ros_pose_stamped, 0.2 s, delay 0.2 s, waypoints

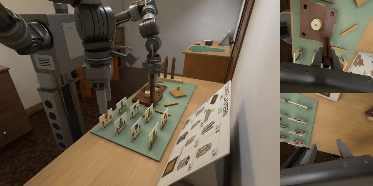R 491 -391 1086, 0 0 -100, 34 -94 0, 58. L 524 54 967, 0 -1 -100, 98 -18 0, 22. Base. Camera 704 -717 1312, -28 84 -46, 95 31 -1
right_pose: {position: {x: 0.4914, y: -0.3905, z: 1.0856}, orientation: {x: -0.985, y: -0.175, z: 0.001, w: 0.002}}
right_gripper: {position: 0.0583}
left_pose: {position: {x: 0.5240, y: 0.0541, z: 0.9667}, orientation: {x: 0.768, y: 0.641, z: -0.001, w: 0.003}}
left_gripper: {position: 0.0215}
base: {forward: 0.0000, left: 0.0000, turn_left: 0.000}

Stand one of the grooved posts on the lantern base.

right_pose: {position: {x: 0.4914, y: -0.3902, z: 1.0857}, orientation: {x: -0.985, y: -0.175, z: 0.000, w: -0.001}}
left_pose: {position: {x: 0.5240, y: 0.0544, z: 0.9672}, orientation: {x: 0.768, y: 0.641, z: 0.000, w: 0.002}}
left_gripper: {position: 0.0375}
base: {forward: 0.0003, left: 0.0000, turn_left: 0.000}
